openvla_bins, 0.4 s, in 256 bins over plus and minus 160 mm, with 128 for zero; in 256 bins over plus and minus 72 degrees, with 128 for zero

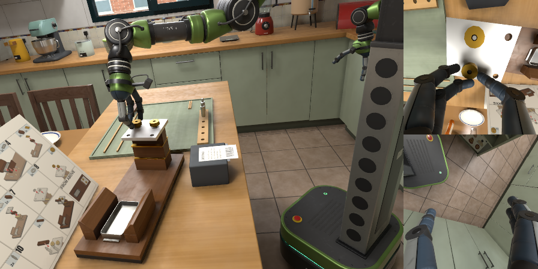R 688 -306 1316, -14 66 74, -58 -66 47, 126, tips 0 -75 146, 12 74 147, -12 74 147. L -202 -40 834, 13 81 57, -13 59 -80, 17, tips 0 20 144, 12 -27 148, -12 0 138. Base. Camera 1386, -11 -87 -47

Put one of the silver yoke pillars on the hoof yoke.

130 128 128 128 128 128 255 128 128 128 128 128 128 128 128 128 137 91 145 129 141 136 50 128 130 129 128 130 128 128 119 131 128 128 128
